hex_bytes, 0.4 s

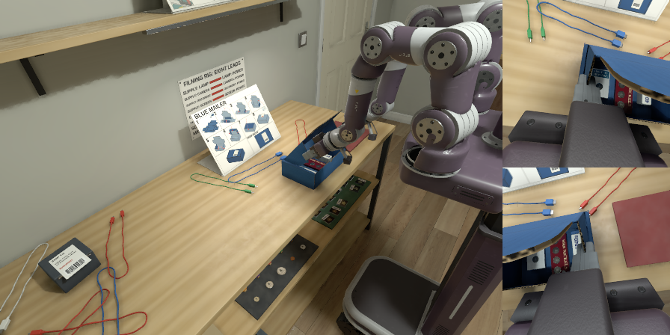R 317 604 1056, -52 69 49, 68 0 73, 2. L 162 607 895, -53 70 48, 67 1 74, 2. Base. Camera 751, -5 58 81, 100 9 0

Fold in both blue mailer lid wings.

7BB80A81080A8927D5FFF7B57F980980389A831FF2800800800
